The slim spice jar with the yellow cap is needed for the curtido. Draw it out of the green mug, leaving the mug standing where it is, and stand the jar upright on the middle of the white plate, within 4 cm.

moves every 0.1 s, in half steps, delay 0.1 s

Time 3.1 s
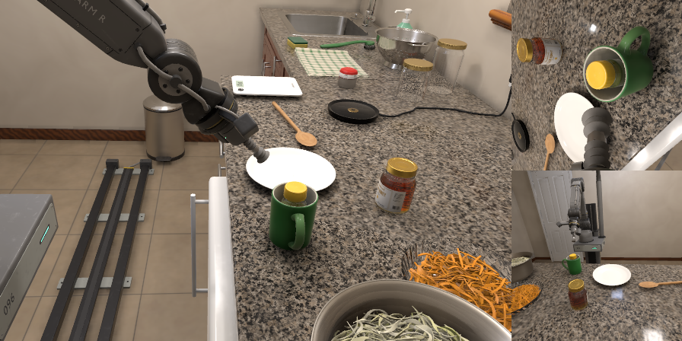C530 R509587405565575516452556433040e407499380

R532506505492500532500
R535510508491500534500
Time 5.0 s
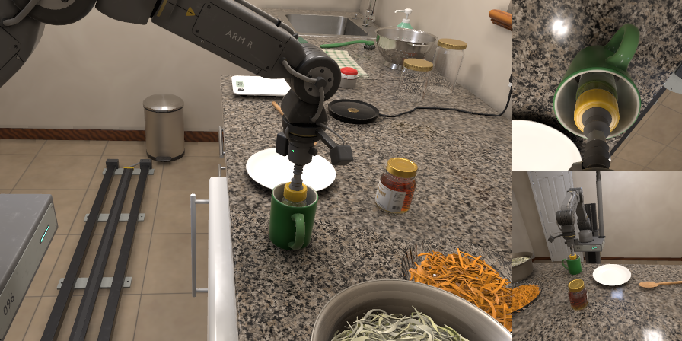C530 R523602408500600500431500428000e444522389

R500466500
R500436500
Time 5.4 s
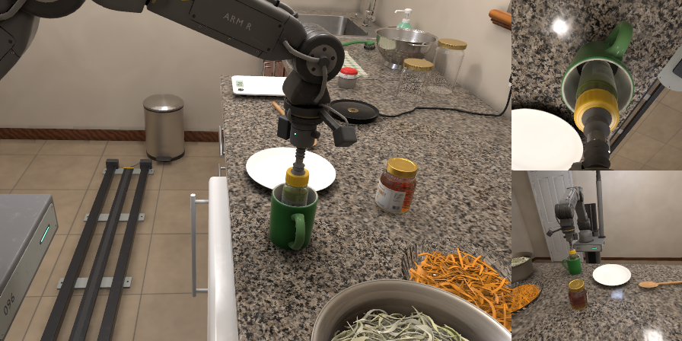C530 R524592408500600500431500428000e442520389

R500414500
R500430500
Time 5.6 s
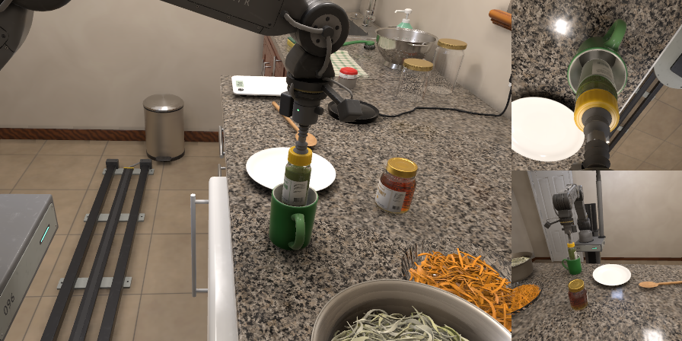C530 R524582408500600500431500428000e440518388

R500454500
R500480500
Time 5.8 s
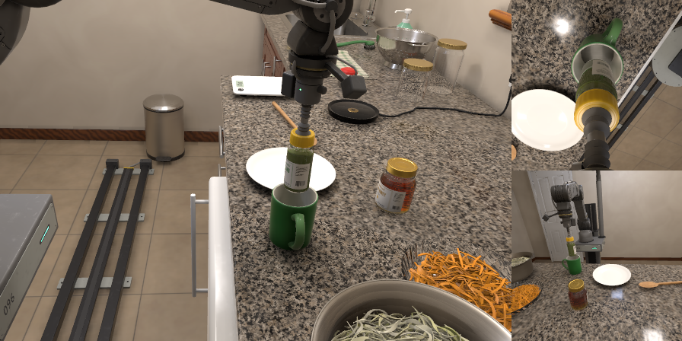C530 R523575408500600500431500428000e439517388

R500494500
hold
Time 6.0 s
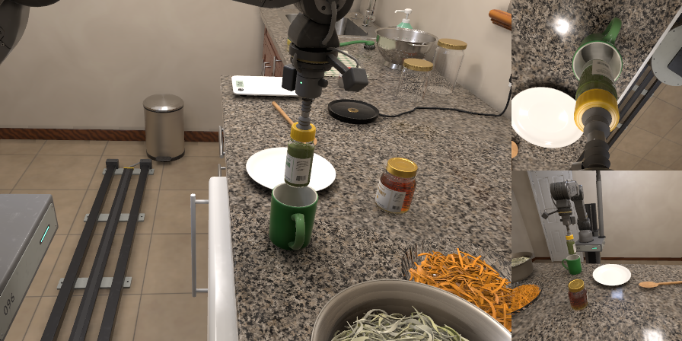C530 R524573408500600500431500428000e439517388

hold
B500501500
B500510500
R500500500 B500524500
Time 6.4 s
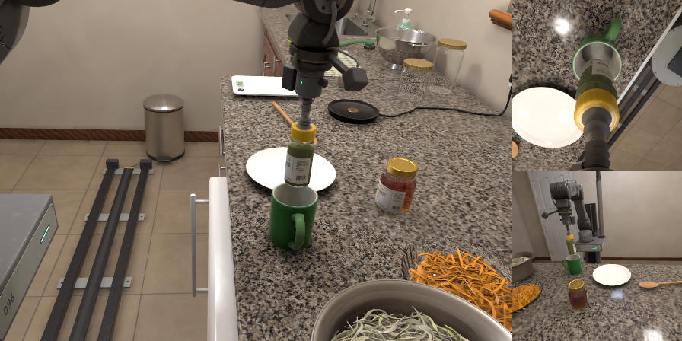C530 R524573408500600500431500428000e439517388

R499500504 B500534500
B500533500
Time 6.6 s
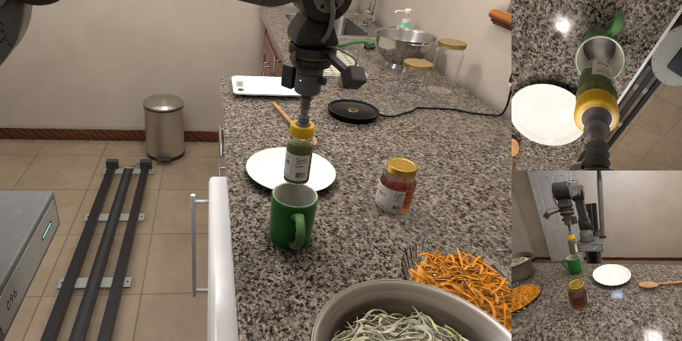C530 R523573412500600501431500428000e438517393

B499521500
hold
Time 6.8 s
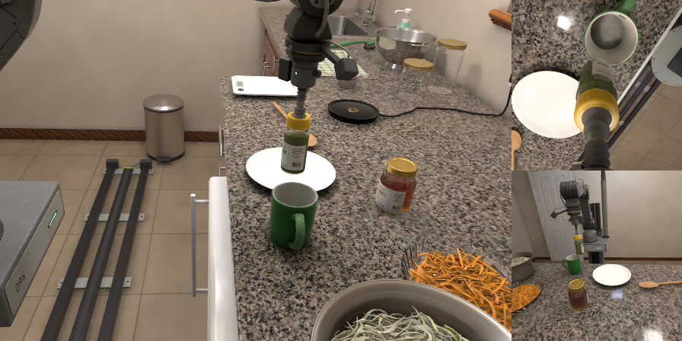C530 R522574421500600500431500428000e437517401

R499498494500500500500
hold
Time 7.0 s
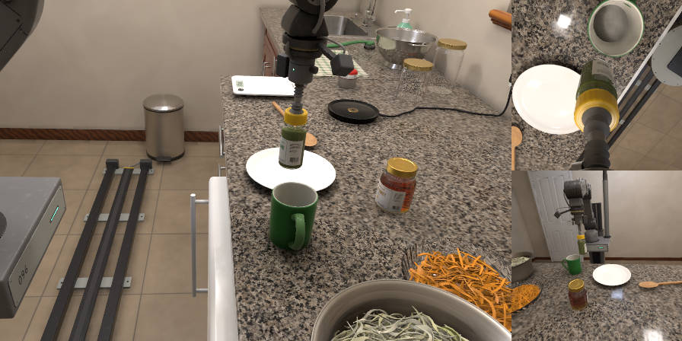C530 R522573423500600500431500428000e437517403

hold
hold
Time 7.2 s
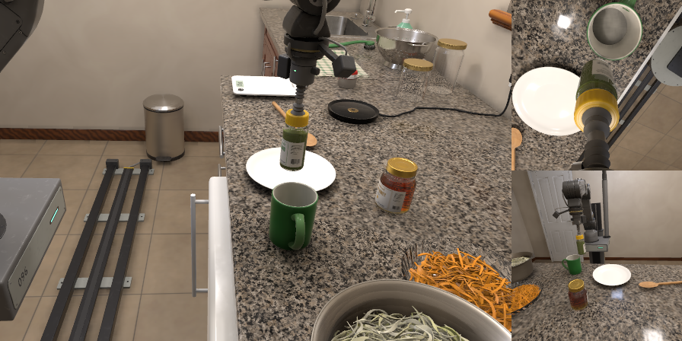C530 R522574422500600500431500428000e437517402

hold
hold
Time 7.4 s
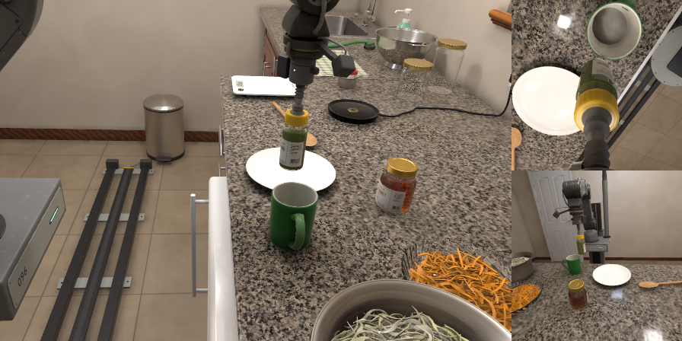C530 R522574422500600500431500428000e437517402

R501498521
R505500545
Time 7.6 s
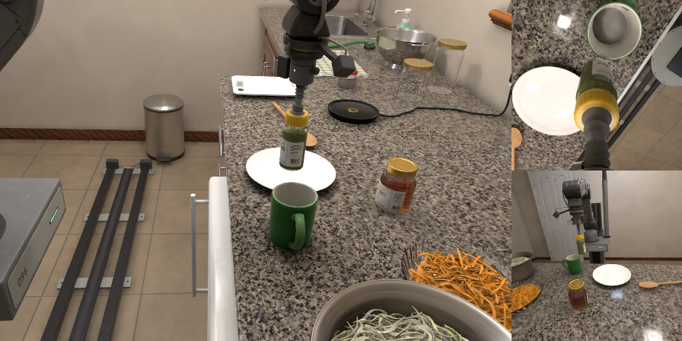C530 R522573422500600500431500428000e437517402

R509504572
R511510591
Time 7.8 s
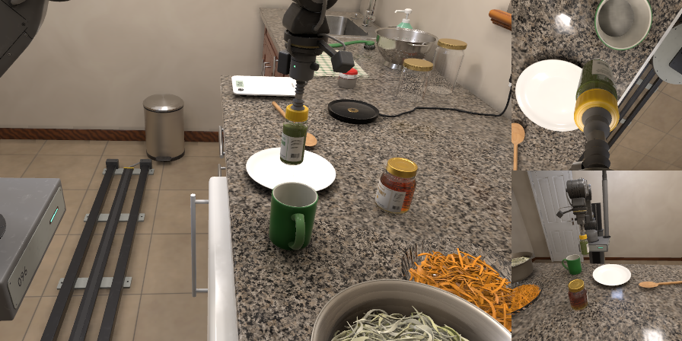C530 R523574429500600500431500428000e438518404

R511518601
R511528601
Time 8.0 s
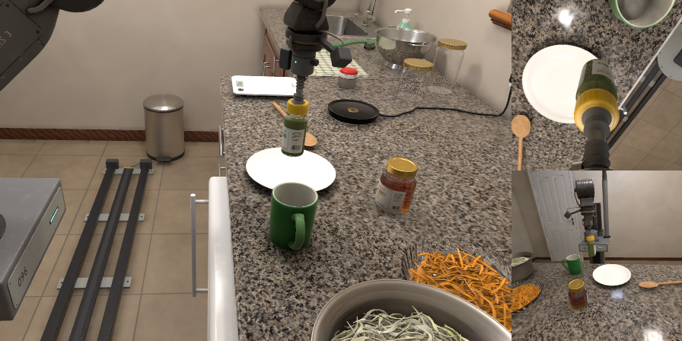C530 R524575440500600500431500428000e441522409

R510544593
R509560582
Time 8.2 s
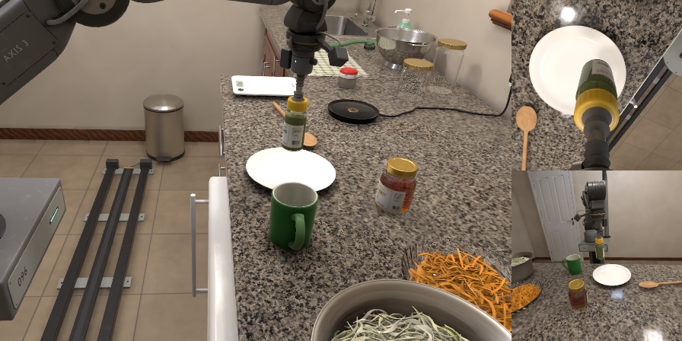C530 R525579451500600500431500428000e444528414

R505572561
R504578539
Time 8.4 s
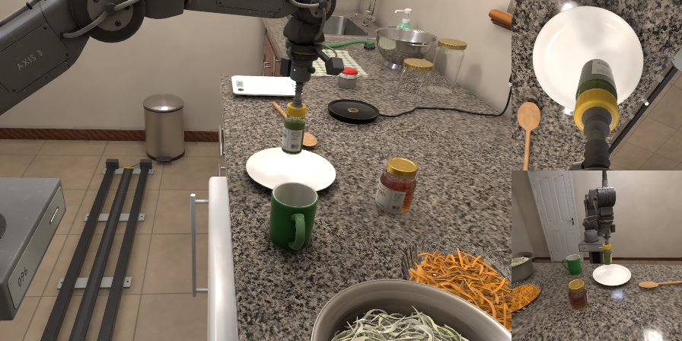C530 R526587459500600500431500428000e447534419

R502566520
R502548507
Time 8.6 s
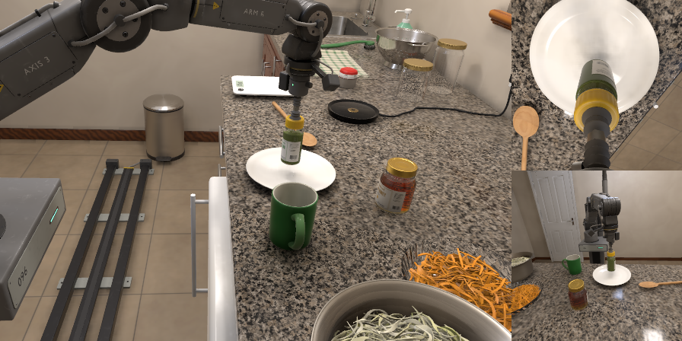C530 R526596463500600500431500428000e449538422

R500532500
R498524499
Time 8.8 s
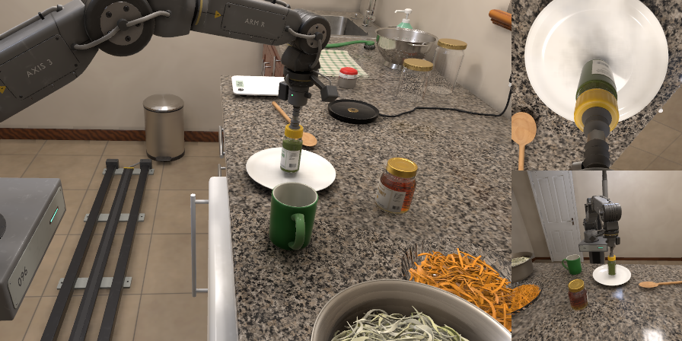C530 R526600463500600500431500428000e449540423

R500512500
hold
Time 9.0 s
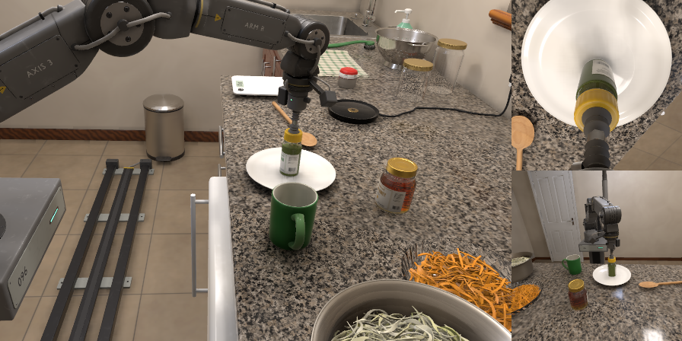C530 R526602463500600500431500428000e449540423

hold
hold
R498506499500500500530
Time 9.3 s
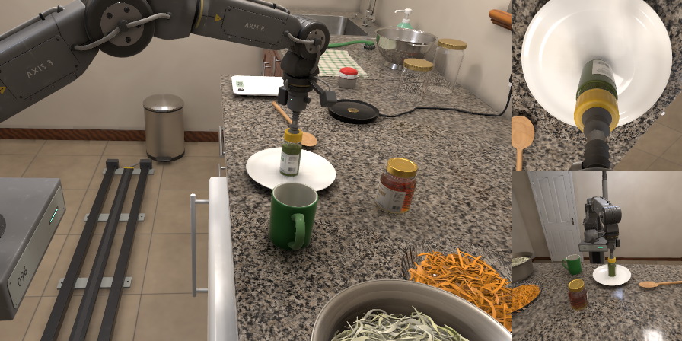C530 R526602463500600500431500428000e449540423

hold
hold
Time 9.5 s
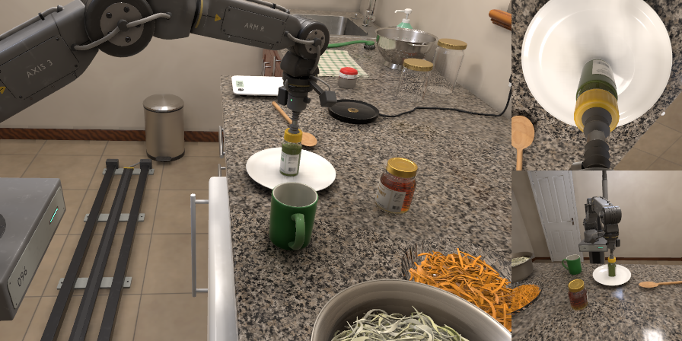C530 R526602463500600500431500428000e449540423

hold
hold
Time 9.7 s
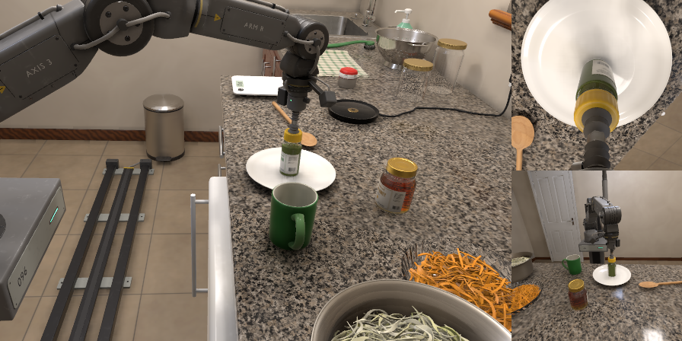C530 R526602463500600500431500428040e449540423

hold
R500496500
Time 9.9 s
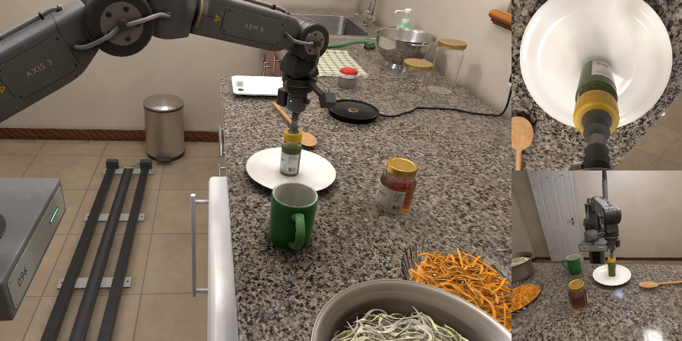C530 R526602463500600500431500428040e449540423

R500486500
R500472500502500494500
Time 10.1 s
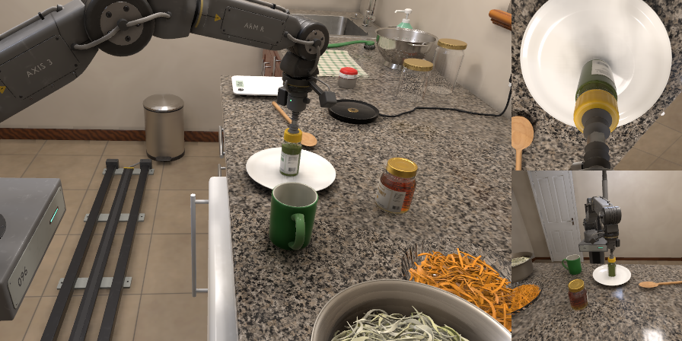C530 R526602463500600500431500428040e449540423

R500460500507500485500
R497448497513500477500
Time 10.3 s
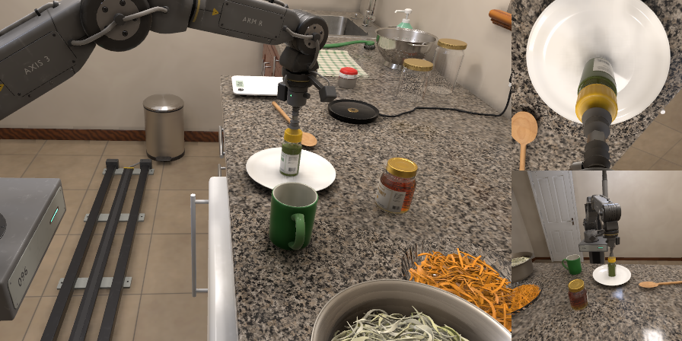C530 R526598463504600502431504428040e448538423

R494440495517500470500
R491436495516500467500
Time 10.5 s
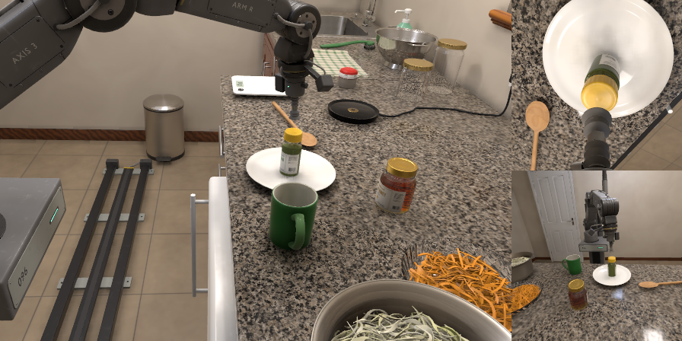C530 R526592463513599507432515428040e444531420

R487434494516500467500
R482436491516500467500
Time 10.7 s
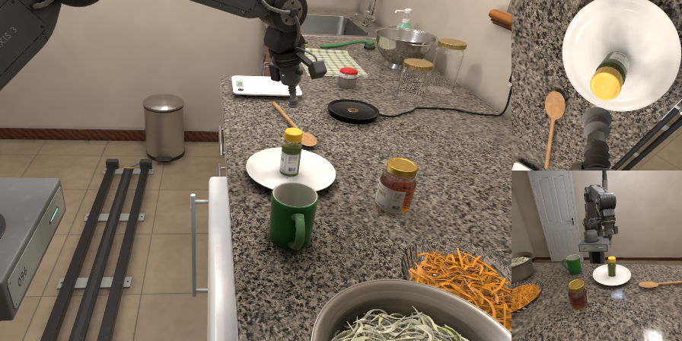C530 R524585462526596514434528430040e437522417

R474438487515500469500
R470446486517500470500
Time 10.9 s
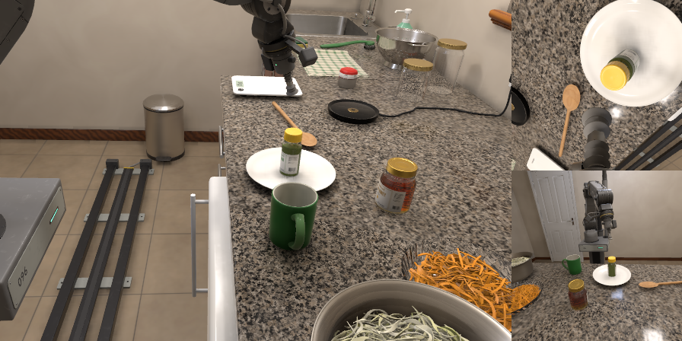C530 R522578461538590520439540432040e430514413

R465456482518500468500
R462466480516500467500
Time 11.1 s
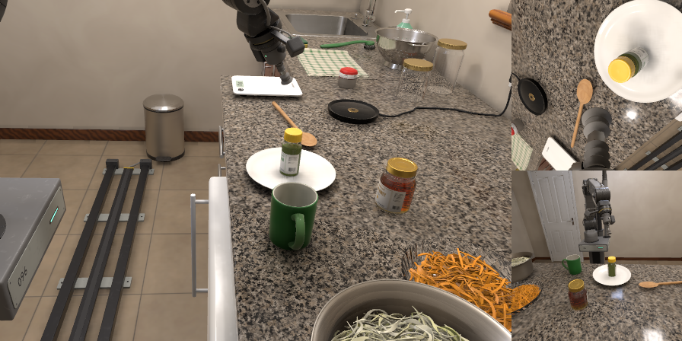C530 R519572459548584526444552435040e422508409

R462476480516500467500
R467488484515500471500
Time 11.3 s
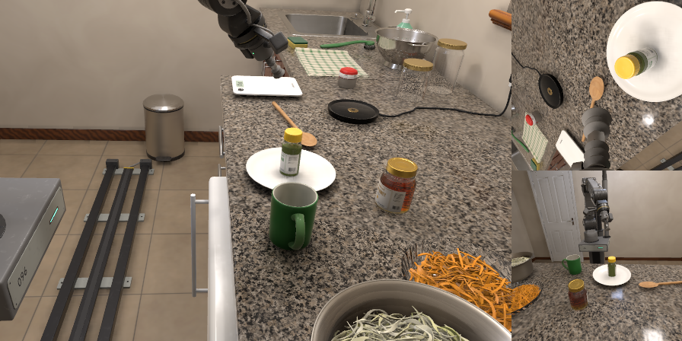C530 R514569457559575531452563439040e414504405

R474496487512500476500
R485498493508500483500
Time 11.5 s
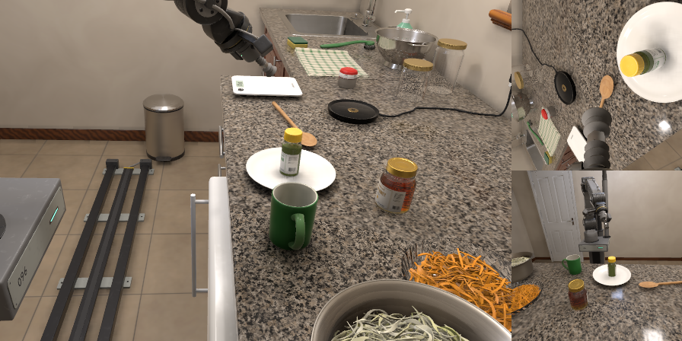C530 R511568455566567535459571443040e408501401

hold
hold
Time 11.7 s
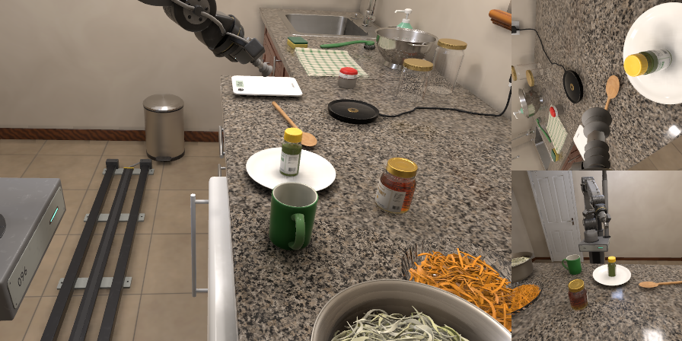C530 R509567454569562536462574445040e405500400

hold
hold
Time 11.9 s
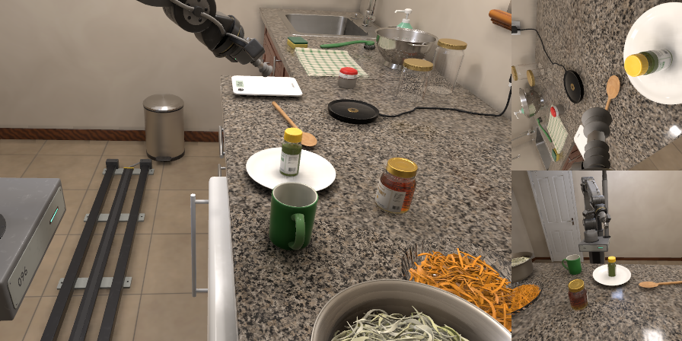C530 R510567455569562536462574445040e405500400

hold
hold
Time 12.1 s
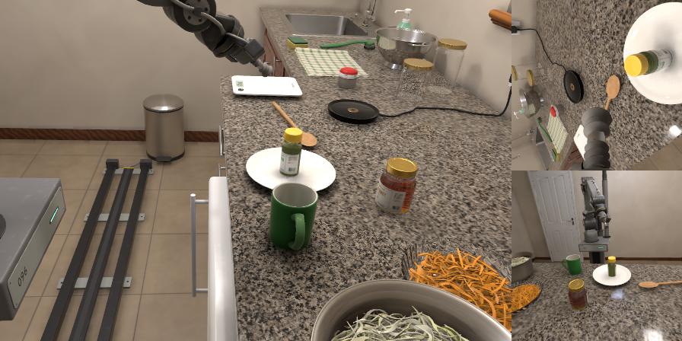C530 R510567455569562536462574445040e405500400

hold
hold
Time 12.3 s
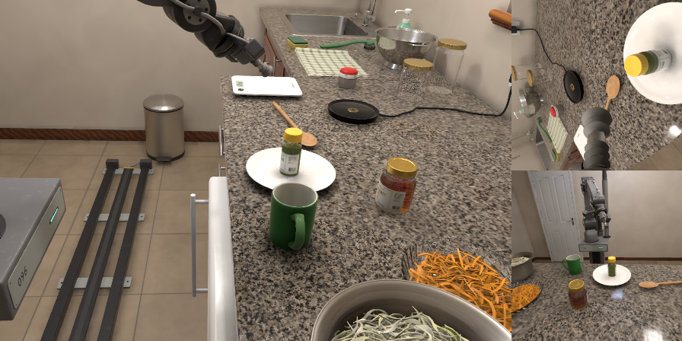C530 R510567455569562536462574445040e405500400

hold
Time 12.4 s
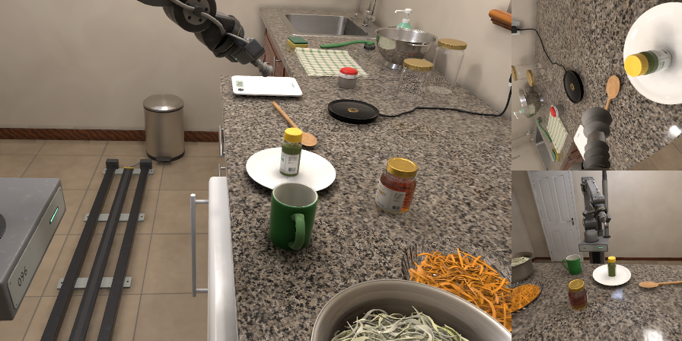C530 R510567455569562536462574445040e405500400

hold
hold
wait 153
done
